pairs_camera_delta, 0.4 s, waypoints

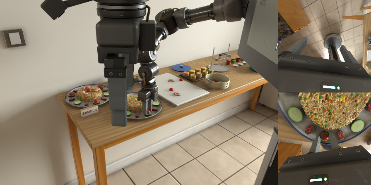R 40 88 1068, -1 89 46, 56 -37 74, 30. L -24 5 342, -1 89 46, 5 -46 88, 110. Camera 604, 1 -89 -46

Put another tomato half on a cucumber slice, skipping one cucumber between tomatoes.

R: position x=+0 y=-9 z=-4 rotation rx=+0.5 ry=-0.4 rz=-0.2 grip=+8 | L: position x=+0 y=+0 z=+0
